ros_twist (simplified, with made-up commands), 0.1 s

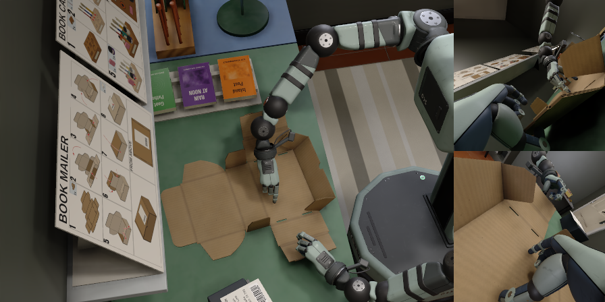R 572 6 13, 1 2 -100, 11 99 2, 52, tips 17 -6 103, 13 80 106, 5 37 63, -9 33 55. L 544 223 50, 41 -65 -64, -34 54 -77, 28, tips 14 -11 91, 13 -68 91, 6 -37 63, -8 -34 55. Base. Camera 802 930 1653, -6 -55 -83, -97 21 -7

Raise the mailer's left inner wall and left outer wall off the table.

right_twist: {linear: {x: 0.000, y: 0.000, z: 0.000}, angular: {x: 0.00, y: 0.00, z: 0.00}}
right_gripper: {position: 0.051}
right_thumb: {thumb_x: 0.000, thumb_y: 0.000, thumb_z: 0.000}
right_index: {index_x: 0.000, index_y: 0.000, index_z: 0.000}
right_middle: {middle_x: 0.000, middle_y: 0.000, middle_z: 0.000}
right_ring: {ring_x: 0.000, ring_y: 0.000, ring_z: 0.000}
left_twist: {linear: {x: 0.006, y: -0.045, z: 0.097}, angular: {x: 0.12, y: 0.03, z: -0.05}}
left_gripper: {position: 0.028}
left_thumb: {thumb_x: -0.010, thumb_y: 0.003, thumb_z: 0.001}
left_index: {index_x: 0.000, index_y: 0.000, index_z: 0.000}
left_middle: {middle_x: 0.000, middle_y: 0.000, middle_z: 0.000}
left_ring: {ring_x: 0.000, ring_y: 0.000, ring_z: 0.000}
cmd_vel: {linear: {x: 0.000, y: 0.000}, angular: {z: 0.00}}
